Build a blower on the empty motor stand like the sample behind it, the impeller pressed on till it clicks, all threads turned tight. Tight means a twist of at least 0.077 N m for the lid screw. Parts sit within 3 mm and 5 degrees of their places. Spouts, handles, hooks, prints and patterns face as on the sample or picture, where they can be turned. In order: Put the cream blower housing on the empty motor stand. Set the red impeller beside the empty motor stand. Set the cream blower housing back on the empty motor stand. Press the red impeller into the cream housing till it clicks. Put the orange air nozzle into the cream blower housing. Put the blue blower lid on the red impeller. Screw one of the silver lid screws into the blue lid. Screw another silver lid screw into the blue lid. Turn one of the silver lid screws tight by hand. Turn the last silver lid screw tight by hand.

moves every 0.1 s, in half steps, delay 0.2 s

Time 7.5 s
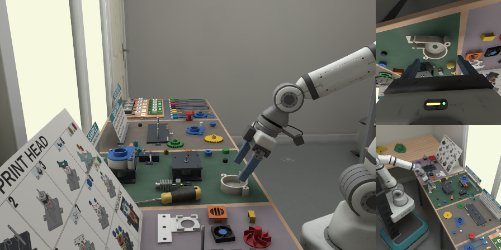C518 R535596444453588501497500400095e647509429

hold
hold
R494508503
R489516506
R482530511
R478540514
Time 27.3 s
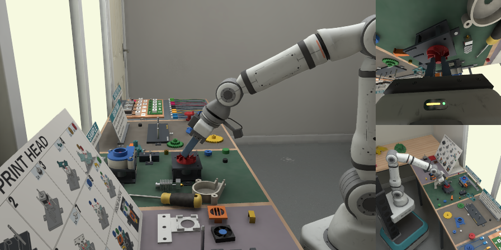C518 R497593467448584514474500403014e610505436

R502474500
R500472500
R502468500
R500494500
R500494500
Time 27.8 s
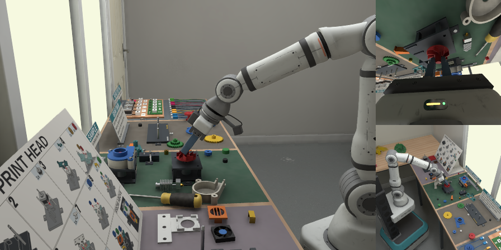C518 R497588467448584514474500403014e611505435

R502490500
R500490500
R500492500
R500496500
hold
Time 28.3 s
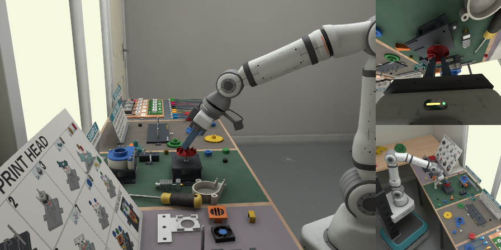C518 R497586467448584514474500403014e612505435

hold
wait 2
R511496506500502500500
R527494514
R555494527498504500500
R576502540498506500500
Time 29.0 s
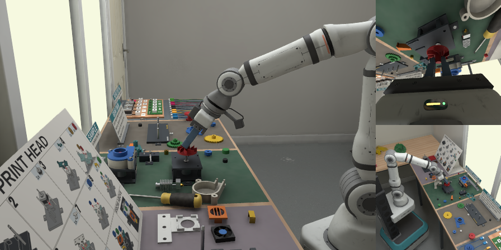C518 R500585468448584514473500404014e614505435

R589518548498508500500
R587540546500506500500
R565570534
R540588520504500499500
R516578510504498499500
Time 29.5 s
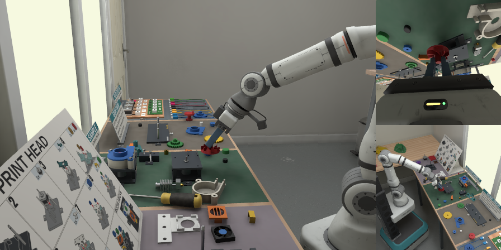C518 R519593478447584515469498405014e625505430

R507552503504498499500
R502528500
R500514500
hold
R500502500
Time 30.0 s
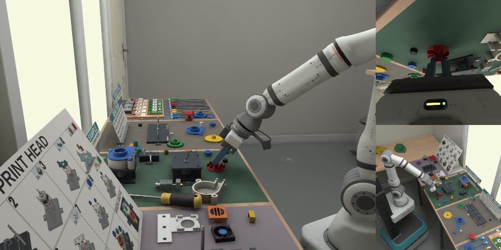C518 R521605479448584517470500405014e620505432

hold
hold
R500502500500500500514
R500500500
hold
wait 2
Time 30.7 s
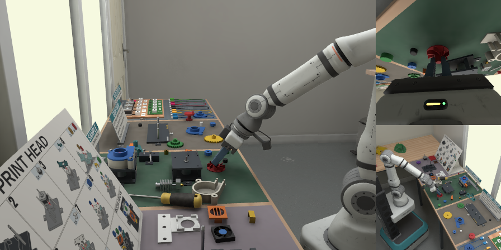C518 R521605479448584517470500405020e620505432

hold
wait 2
R498492500
R498480498500498498500
R498456490504486489500
R496440478511474480540
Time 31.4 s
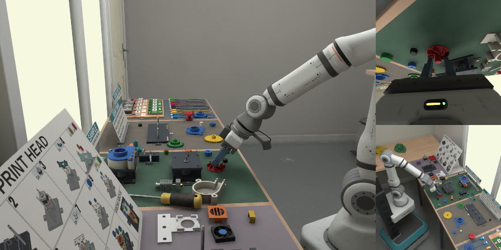C518 R521604479448584517470500405028e621505432

R490450455515458471540
R484474432519446466540
R480494420518436464540
R482500418514434463540
R482504420510434464540
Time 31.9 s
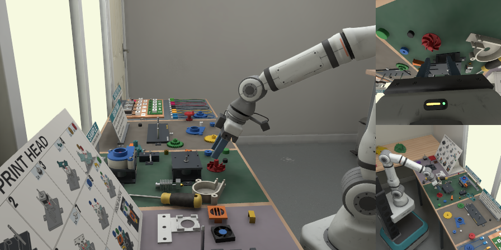C518 R519594471460591513498513401046e623505432

R482504418507434466500
R480502418503432467500
R480502418501432469500
R481506424498438474500
R487508433496448478500
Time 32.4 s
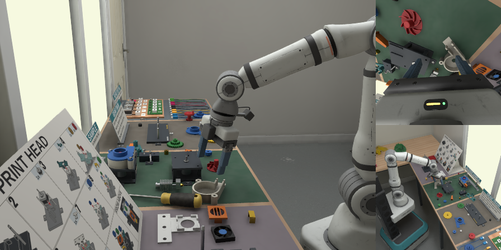C518 R514595448487599504563512423095e608505435

R491512459495466485500
R497512482497484492500
R500508498
R500502500500500500500
hold
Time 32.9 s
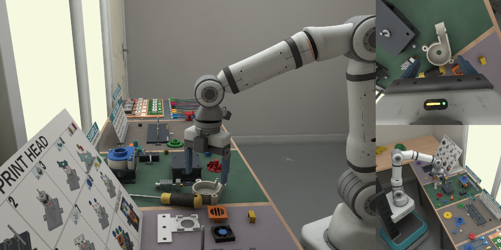C518 R512597436500600500585500448095e599507434

hold
hold
R500508500
R502518500
R502532500
R502542500
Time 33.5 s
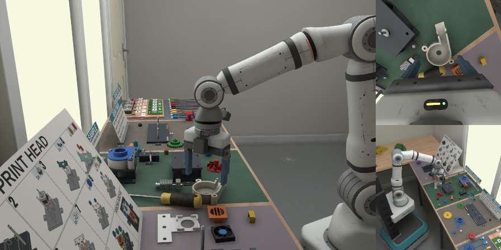C518 R512598436500600500585500448095e599507434

R502544500
R502538500
R502522502
R500510500
R500504500
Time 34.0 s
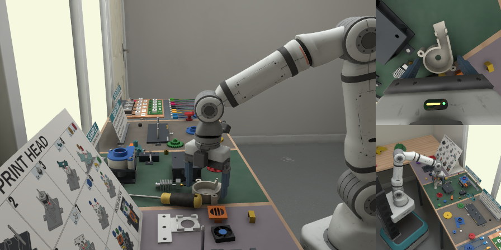C518 R512608436500600500585500448095e595507434

hold
hold
R500498500500500502475
hold
R500500500500500500500
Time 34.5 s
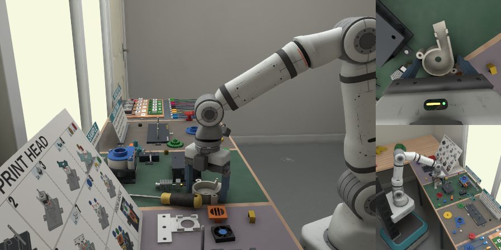C518 R512609436500600500585500448095e595507434

hold
hold
hold
hold
hold
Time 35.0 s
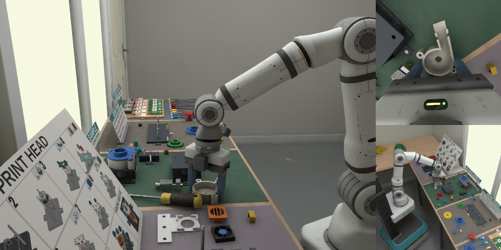C518 R512609436500600500585500448074e595507434

R500492500500500500495
R500482502
R497458507500492500500
R494438515500482500500
R482428538500474500500
R472432562500470500500
